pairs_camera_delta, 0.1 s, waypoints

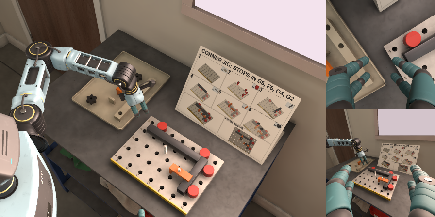R 9 288 868, 16 -70 69, 99 15 -8, 112, tips 19 -66 131, 19 66 131, -19 66 131, -19 -66 131. L -93 -6 1348, 17 49 86, 35 78 -51, 43, tips 18 30 131, 19 -30 131, -19 -30 131, -19 29 131. Base. Camera 1192, 0 -59 -81

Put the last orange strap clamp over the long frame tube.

R: position x=+0 y=+1 z=+0 rotation rx=+0.0 ry=+0.1 rz=+0.0 | L: position x=-25 y=-31 z=+30 rotation rx=+0.9 ry=-4.4 rz=-7.9 grip=+1 index index_x=+0 index_y=+0 index_z=+0 middle middle_x=+0 middle_y=+0 middle_z=+0 ring ring_x=+0 ring_y=+1 ring_z=+0
